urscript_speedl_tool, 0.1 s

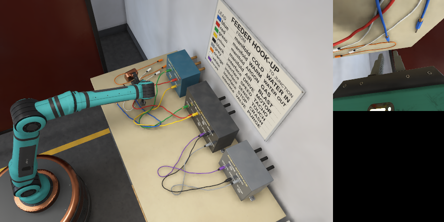R -171 1255 947, -44 67 60, -81 0 -59, 26. Camera 1352, 2 85 53, 100 -3 0

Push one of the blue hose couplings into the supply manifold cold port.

speedl(in_tool([0.033, 0.006, 0.174, 0.03, 0.09, 0.03]), a=5)
rq_move(194)
